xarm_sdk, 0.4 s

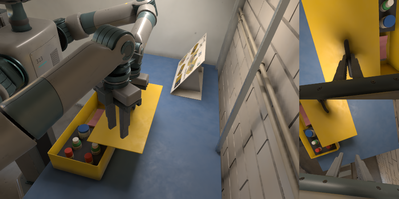R 505 -302 323, 0 0 -100, 84 -54 0, 40. L 486 -37 181, -1 2 -100, -100 8 1, 13. Base. Camera 625 -689 765, -7 77 -63, 99 14 6
right.set_servo_cartesian([504.6, -301.6, 322.8, -179.8, -0.2, 57.4])
right.set_gripper_position(265)
left.set_servo_cartesian([485.9, -36.9, 180.7, 179.4, 1.0, -94.7])
left.set_gripper_position(89)
base.move(0.0, 0.0, 0.0)

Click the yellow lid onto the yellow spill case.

right.set_servo_cartesian([504.7, -301.3, 322.9, -179.8, -0.2, 57.4])
left.set_servo_cartesian([372.2, -68.1, 179.9, 178.2, 1.2, -95.3])
left.set_gripper_position(0)
base.move(-0.1, 0.0, 0.0)
